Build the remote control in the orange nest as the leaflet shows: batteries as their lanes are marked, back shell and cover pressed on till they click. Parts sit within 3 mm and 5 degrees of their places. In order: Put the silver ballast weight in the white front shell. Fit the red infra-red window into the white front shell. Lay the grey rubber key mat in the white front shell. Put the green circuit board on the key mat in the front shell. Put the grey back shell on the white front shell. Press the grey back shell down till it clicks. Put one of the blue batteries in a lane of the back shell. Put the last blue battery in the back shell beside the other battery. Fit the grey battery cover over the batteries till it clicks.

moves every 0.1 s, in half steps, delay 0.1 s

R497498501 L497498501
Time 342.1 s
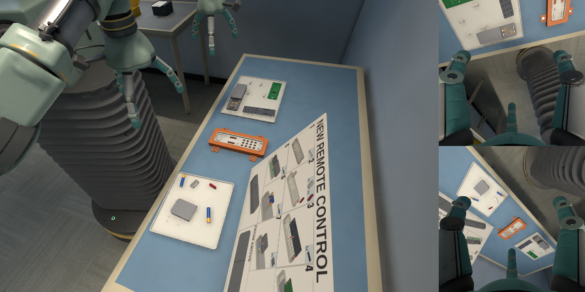C549 R453577356500600500505500600142t500418647i571541647m429541647e424544297 L490584443500600500495500400142t500582647i571459647m429459647e459529505

B502496496
B506487487
R498498499 L498498499 B512475475
B517463463
B522452452
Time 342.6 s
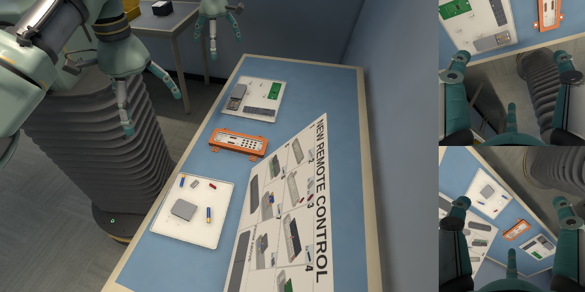C549 R452577342500600499512501599142t500418647i571541647m429541647e419544284 L495583426500600499488499401142t500582647i571459647m429459647e468530489

B524445445
B526442443
B525443443
B523446446
B520453452
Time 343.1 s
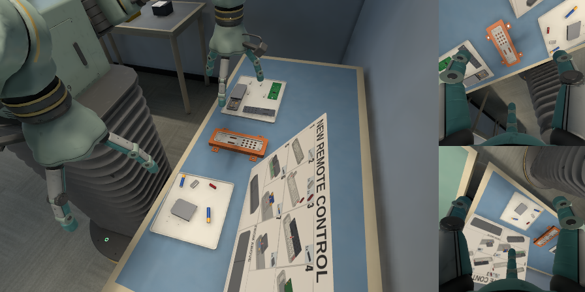C549 R443578293500600501532500595142t500418647i571541647m429541647e400544245 L502584367500600501468500405142t500582647i571459647m429459647e488529437

B517463462
R500496509 B512475474
B506487487
hold
hold
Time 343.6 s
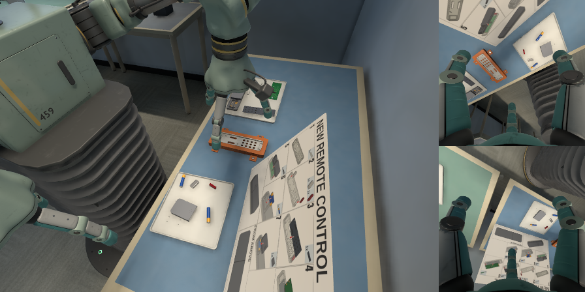C549 R436578275500600501540500592142t500418647i571541647m429541647e390544231 L502584344500600501461500408142t500582647i571459647m429459647e494529415

hold
hold
hold
hold
hold
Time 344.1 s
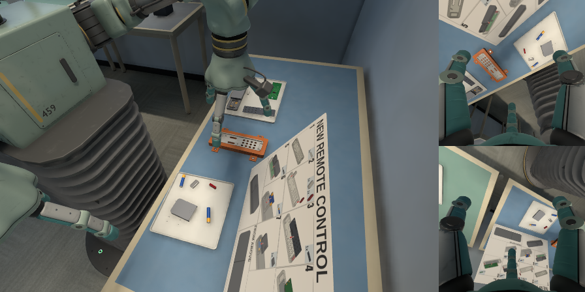C549 R437578275500600500540500592142t500418647i571541647m429541647e389544231 L502584344500600500461500408142t500582647i571459647m429459647e493530414

hold
hold
hold
hold
hold
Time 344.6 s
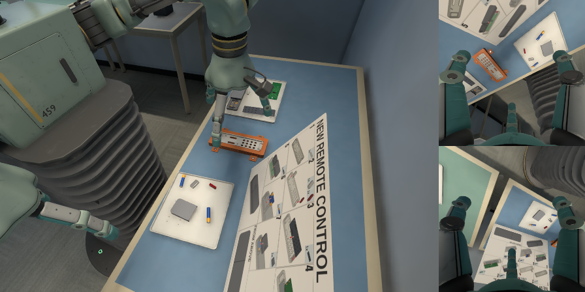C549 R437578276500600500539500592142t500418647i571541647m429541647e390544231 L502584344500600500461500408142t500582647i571459647m429459647e493529414

hold
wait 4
L497496505
hold
L497496505
hold
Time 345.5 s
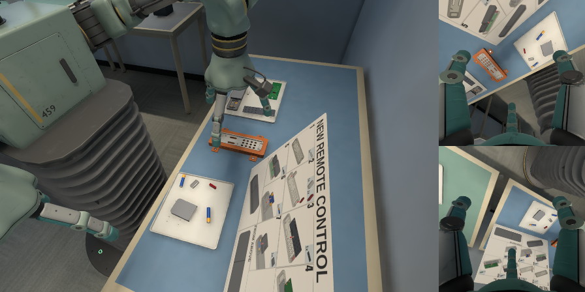C549 R437578276500600500539500592142t500418647i571541647m429541647e390544231 L501583345500600500461500408142t500582647i571459647m429459647e493529415

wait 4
L496498503t500492500i493504500m507504500
L494498503t500488500i489506500m511506500
L489500503500502500500t500489500i490506500m510506500
L487502502t500492500i491505500m509505500
L485504503500504500500t500494500i490506500m510506500
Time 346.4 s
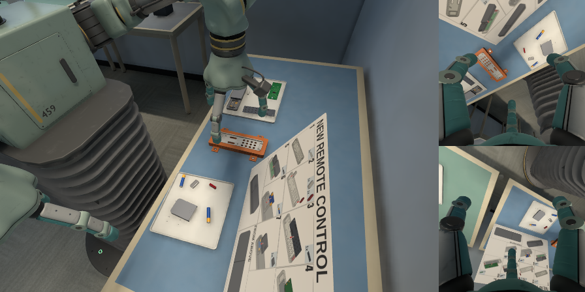C549 R437578276500600500539500592142t500418647i571541647m429541647e390544231 L500584345500600500460500408123t500570647i560465647m440465647e493529415

L485506503t500495500i490506500m510506500
L482512504500504500500t500494500i491505500m509505500
L480516503500504500500t500493500i490506500m510506500
L477520503500506500500t500492500i490506500m510506500
L477524503500506500500t500492500i490506500m510506500
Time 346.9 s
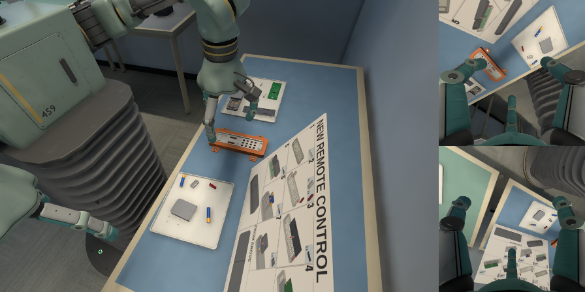C549 R437578276500600500539500592142t500418647i571541647m429541647e390544231 L497586345500600501457501410093t500559647i545474647m455474647e494531415

L477528503500506500500t500492500i490506500m510506500
L477530503498506499500t500491500i490506500m510506500
L476532502498506499500t500492500i489506500m511506500
L476534502499506502500t500489500i489506500m511506500
L477536503499506502500t500488500i489506500m511506500
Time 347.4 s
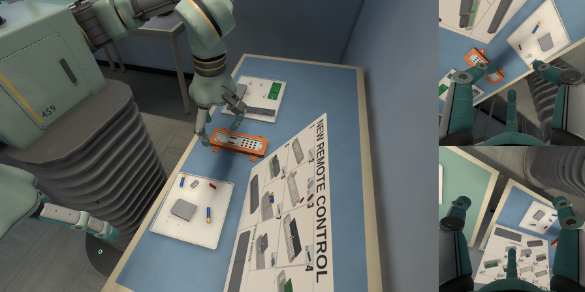C549 R437578276500600500539500592142t500418647i571541647m429541647e390544231 L492594345500600500453500412061t500546647i530483647m470483647e495536415

L477536503500506500500t500487500i489507500m511507500
L477536503500506500500t500487499i489507499m511507499
L477536503500506500500t500487499i494503499m506503499
L477536503500506500500t500487500i495503500m505503500
L480536503500506500500t500488500
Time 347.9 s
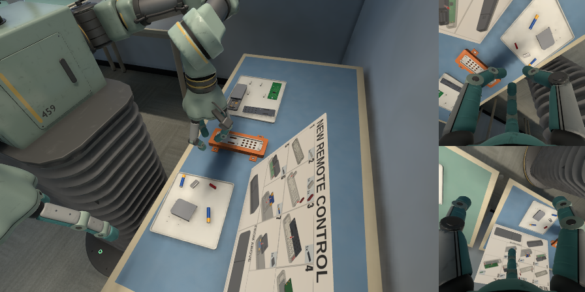C549 R437578276500600500539500592142t500418647i571541647m429541647e390544231 L487603345500600500449500414026t500526646i516491647m484491647e496542415

L478536502500506500500t500498499i494504498m506504498
L480536503500506500500t500490495i484509491m516509491
L477536503500506500500t500498500i500499500m500499500
L479536504
L478536502498506499500
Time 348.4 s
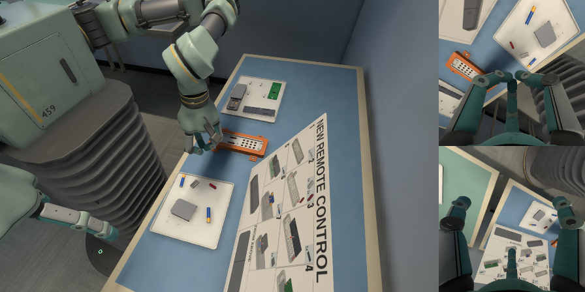C549 R437578276500600500539500592142t500418647i571541647m429541647e390544231 L482611345500600501445500417007t500515645i509495644m491495644e497547413

L480536503
L480536503500506500500
L480536503500506500500i501500500m499500500
L480536503500506500500
L480536503
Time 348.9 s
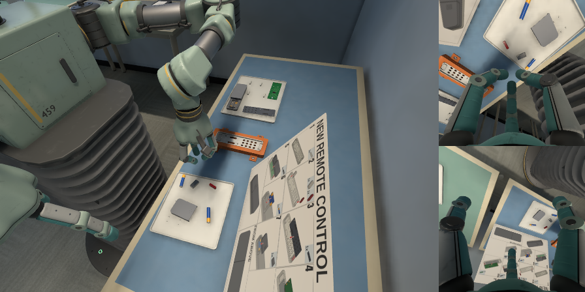C549 R437578276500600500539500592142t500418647i571541647m429541647e390544231 L478620345500600500441500419016t500516646i513492646m487492646e498553412

L479536504499504502500
L480536503498506499500
L480534503
L483530502500504500500
L483528502499504502500
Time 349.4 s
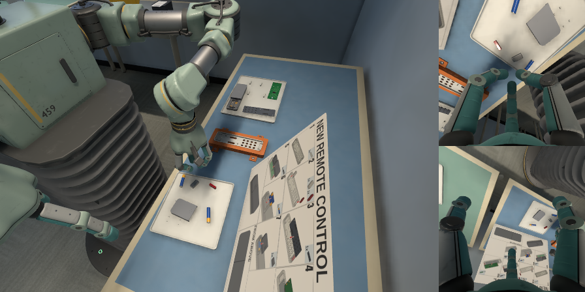C549 R437578276500600500539500592142t500418647i571541647m429541647e390544231 L473629345500600500438500421016t500516646i514492646m486492646e498559410

L485524503500504500500
L486520504
L489518503500502500500
L489514503
L492510502500502500500
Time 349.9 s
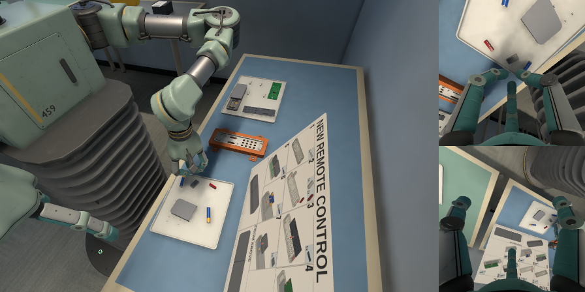C549 R437578276500600500539500592142t500418647i571541647m429541647e390544231 L471635346500600500436500423016t500516646i514492646m486492646e497563409

L494506503
L495506502
hold
hold
hold
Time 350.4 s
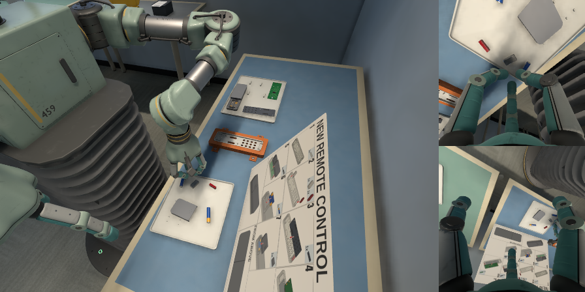C549 R437578276500600500539500592142t500418647i571541647m429541647e390544231 L469637345500600500436500423016t500516646i514492646m486492646e497564408

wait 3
L502506492498504499500
L505518482
L507526476500506500500
L507526479
L505524487500504500500
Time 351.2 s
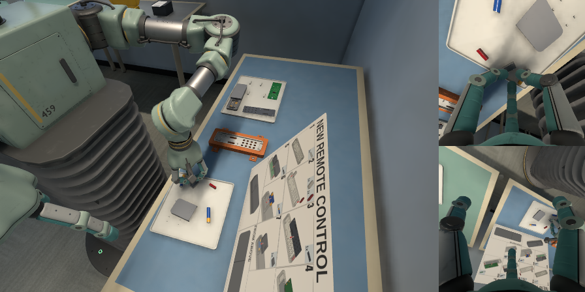C549 R437578276500600500539500592142t500418647i571541647m429541647e390544231 L471641342500600500434500425016t500516646i514492646m486492646e497566405

L500522496
L499518502
L498512503
L499508502
L499504502e500512504
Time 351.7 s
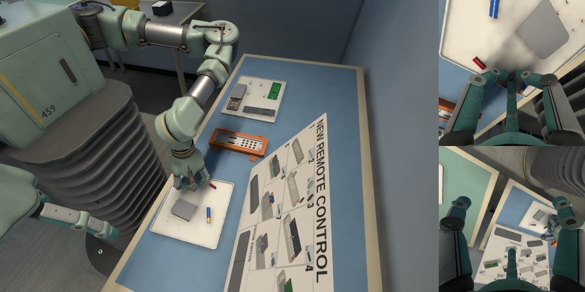C549 R437578276500600500539500592142t500418647i571541647m429541647e390544231 L471645341500600500433500426016t500516646i514492646m486492646e496569404

L499502502
hold
hold
Lt500496500i497502500m503502500
Li496502500m504502500
Lt500495500i500499500m500499500
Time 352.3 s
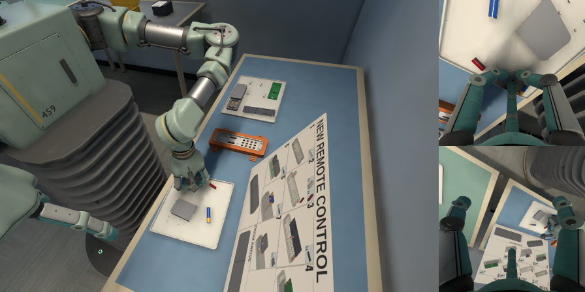C549 R437578276500600500539500592142t500418647i571541647m429541647e390544231 L471646341500600500433500426014t500515647i513493647m487493647e496570404

Lt500498499i497502498m503501498
Lt500496497i492504495m508504495
Li492505496m508505496
Lt500497498
hold
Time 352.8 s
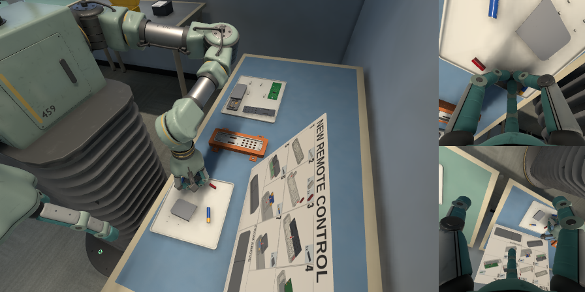C549 R437578276500600500539500592142t500418647i571541647m429541647e390544231 L471646341500600500433500426008t500511645i511495645m489495645e496570404

hold
L499496502
L499492502
L499484502
L499478502t500499500
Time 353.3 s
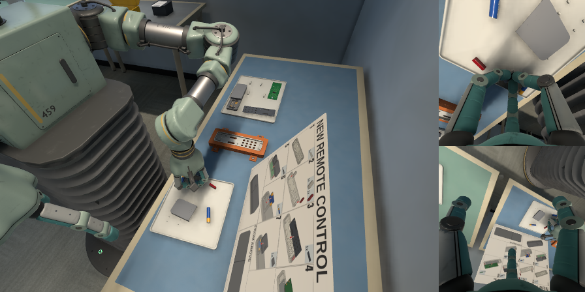C549 R437578276500600500539500592142t500418647i571541647m429541647e390544231 L471645341500600500433500426006t500509644i511496645m489496645e496570404

L499472502
L498468503
L498466503
L498466503
L499470502
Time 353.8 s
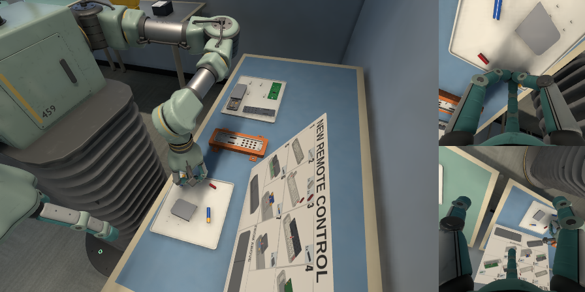C549 R437578276500600500539500592142t500418647i571541647m429541647e390544231 L471638341500600500433500426006t500509644i511496645m489496645e497565405

L499476502
L499486502
hold
hold
hold
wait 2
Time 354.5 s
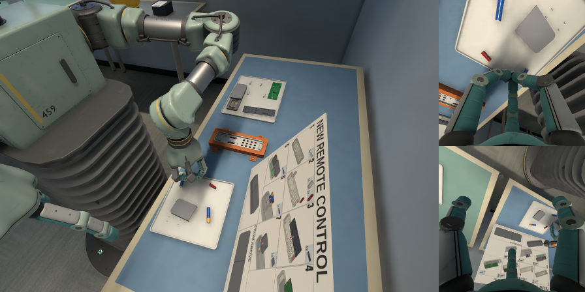C549 R437578276500600500539500592142t500418647i571541647m429541647e390544231 L471635341500600500433500426006t500509644i511496645m489496645e497563405

hold
L505486519500496500500
L515472543500492500500
L532462582498482499500
L544464617500474500500
L553482642500468500500
L556502649500466500500
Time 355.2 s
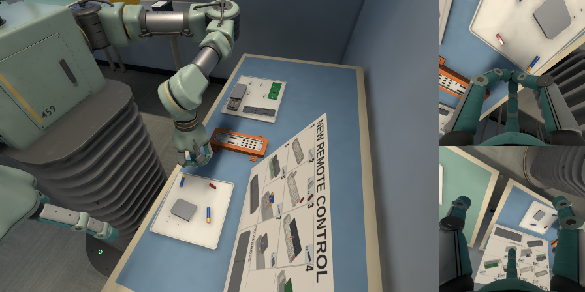C549 R437578276500600500539500592142t500418647i571541647m429541647e390544231 L478629356500600500442500418005t500509644i511496645m489496645e497558427

L555528646500468500500
L551544634502470501500
L539548605502478501500
L527540570500486500500
L512524536500494500500
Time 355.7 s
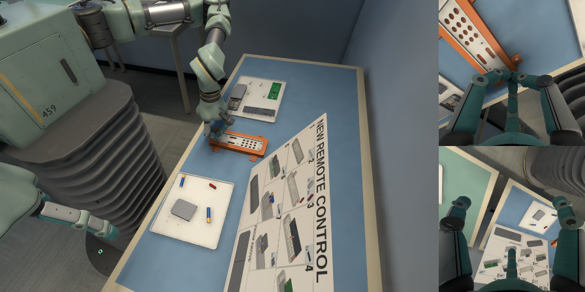C549 R437577276500600500539500592142t500418647i571541647m429541647e390544231 L489637386499600500463499407005t500509644i511496645m489496645e489563456

hold
L499500502501498498500
hold
hold
hold
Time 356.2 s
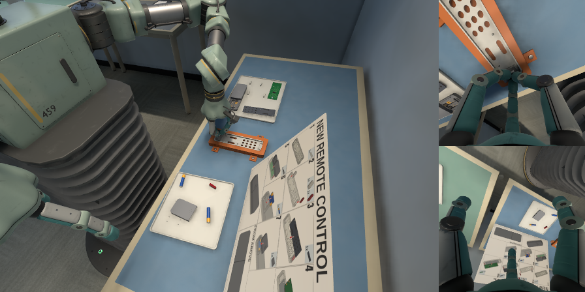C549 R437578276500600500539500592142t500418647i571541647m429541647e390544231 L491639389500600500465500406005t500509644i511496645m489496645e488563457

hold
hold
hold
hold
L499496497
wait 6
L500506500504500505500
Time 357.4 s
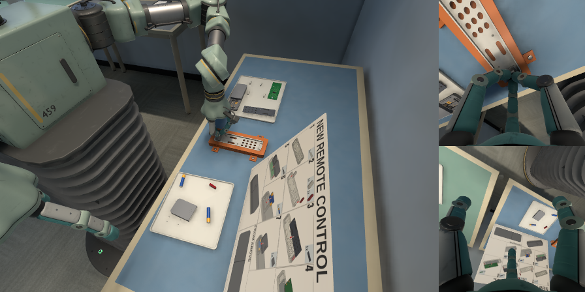C549 R437578276500600500539500592142t500418647i571541647m429541647e390544231 L491639388500600500465500406005t500509644i511496645m489496645e489563457

L500512500508500511500
L500514500508500511500
L498510499
hold
L499502502502500501500
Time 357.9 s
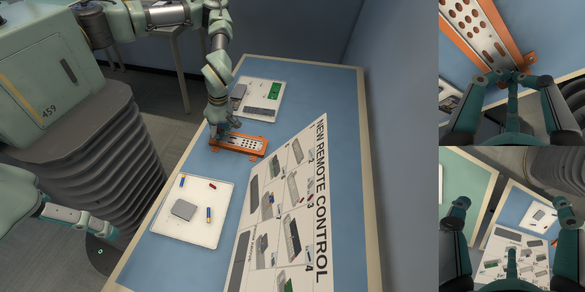C549 R437578276500600500539500592142t500418647i571541647m429541647e390544231 L491642388494600504465502407005t500509644i511496645m489496645e490564454

L499500502
L500500500
L499500497
hold
L499498497498500499500
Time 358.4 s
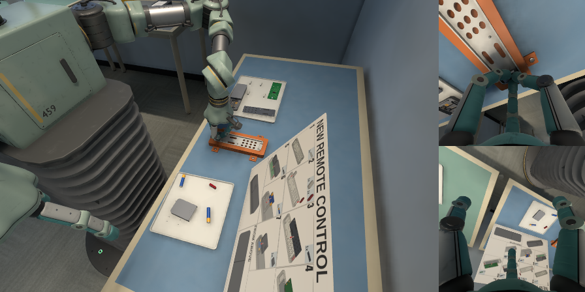C549 R437578276500600500539500592142t500418647i571541647m429541647e390544231 L491643388494600505465502407005t500509644i511496645m489496645e490565453

L499498497
L498498499497500496500
L497498501496500495500
L496498503497500494500
L496498503496500495500
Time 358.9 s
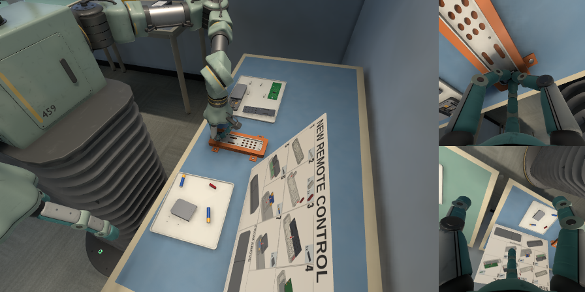C549 R437577276500600500539500592142t500418647i571541647m429541647e390544231 L491643388496600502465501406006t500509644i511496645m489496645e490565454

L496498503
hold
Lt500502501i496500499m504500499
Lt500506502i501497500m500497500
Lt500508502i503496501m497496501
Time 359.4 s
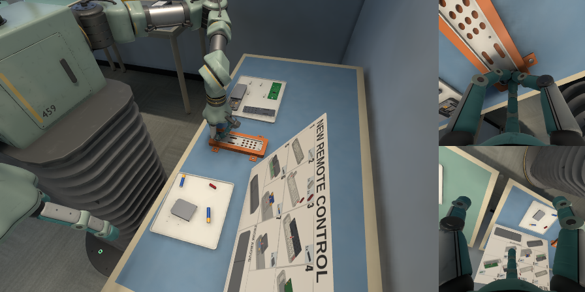C549 R437578276500600500539500592142t500418647i571541647m429541647e390544231 L491643388497600501465500406007t500511645i511495646m489495646e489565455

Li504496501m496496501
hold
hold
L499496502t500502501
L499492502t500502501
L498482503t500502501
